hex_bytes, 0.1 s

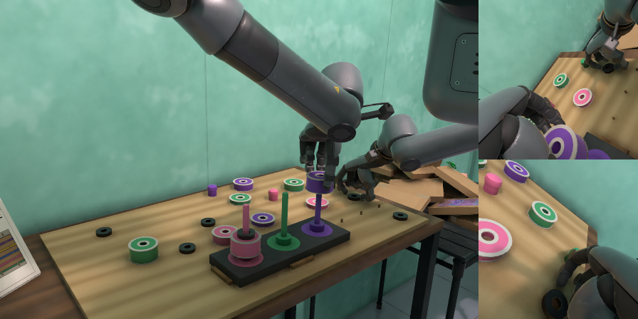R 306 431 1021, 0 100 0, -52 0 86, 24, tips 17 19 108, 26 74 109, 6 43 75, -13 40 66. L 168 294 803, 0 100 0, 15 0 -99, 49, tips 17 -13 124, 26 -78 125, 6 -79 124, -14 -43 56. Camera 447, 0 31 95, 100 0 0

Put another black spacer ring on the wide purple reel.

80480081D800800800CEC8008008007FE7F08008008008008008008008017FC8CE800800800A33800800800800800800800800800800800800
